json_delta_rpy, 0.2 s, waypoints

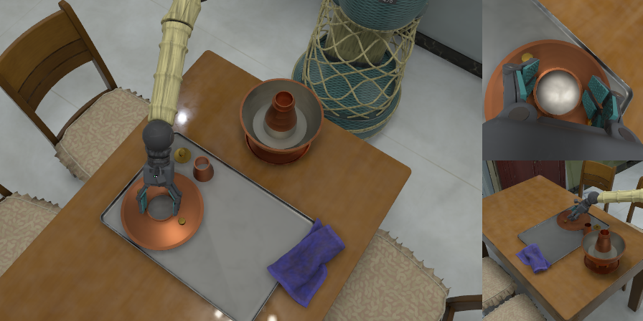R 1051 -576 847, 66 9 -74, 14 -99 0, 87. Camera 1433 -250 2181, -40 -8 -91, -21 98 0

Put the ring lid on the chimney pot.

{"arm": {"position": {"x": 9.0, "y": 7.1, "z": 34.8}, "rotation": {"roll": 0.0, "pitch": -0.1, "yaw": 0.0}, "grip": 0.69}}
